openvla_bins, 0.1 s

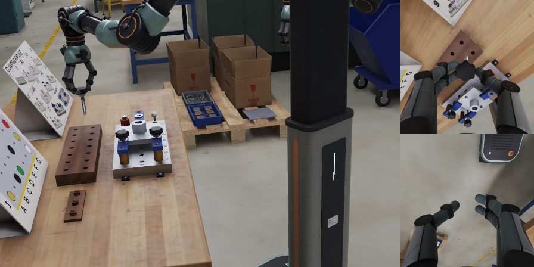R 357 -359 2271, 6 93 36, -75 29 -60, 28, tips 0 -23 145, 12 22 146, -12 22 146. L -389 -149 1904, 5 93 37, 71 -30 64, 30, tips 0 23 145, 12 -24 146, -12 -24 146. Base. Camera 692, -6 -93 -37

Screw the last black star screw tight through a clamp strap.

128 128 128 128 128 128 57 128 128 128 128 128 128 128 128 128 148 126 124 126 106 120 30 128 128 128 128 128 128 128 128 128 128 128 128
